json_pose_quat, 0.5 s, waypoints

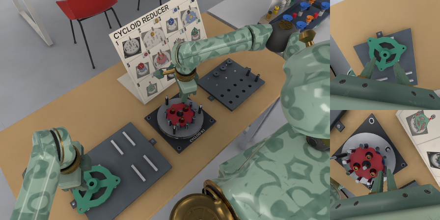R 486 18 80, 0 0 -100, 98 -21 0, 11. L 357 430 116, 1 0 -100, 96 -29 1, 50. Base. Camera 66 308 754, 50 -25 -83, -48 -88 -2
{"right": {"position": [0.486, 0.018, 0.080], "rotation": [0.000, 0.777, 0.629, 0.000], "gripper": 0.011}, "left": {"position": [0.357, 0.430, 0.116], "rotation": [0.000, 0.805, 0.594, 0.004], "gripper": 0.050}, "base": [0.000, 0.000, 0.000]}

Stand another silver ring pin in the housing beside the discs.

{"right": {"position": [0.486, 0.017, 0.064], "gripper": 0.008}}
